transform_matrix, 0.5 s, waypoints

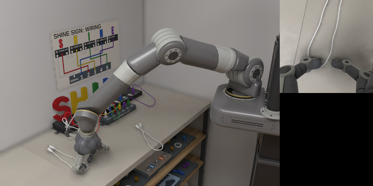R 643 312 7, 17 -13 -98, -9 -99 11, 22, tips 0 -24 157, 30 125 157, 0 22 160, -30 122 159. Base. Camera 57 1248 804, 31 -86 -40, -94 -34 -1
matrix: 0.982 -0.092 0.167 0.643 -0.071 -0.989 -0.129 0.312 0.177 0.115 -0.978 0.007; gripper: 0.022; thumb: 0.000 -0.024 0.157; index: 0.030 0.125 0.157; middle: 0.000 0.022 0.160; ring: -0.030 0.122 0.159
base: 0.000 0.000 0.000

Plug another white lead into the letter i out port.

matrix: 0.982 -0.092 0.165 0.568 -0.071 -0.989 -0.131 0.319 0.176 0.117 -0.977 0.007; thumb: 0.000 -0.024 0.158; ring: -0.030 0.125 0.156
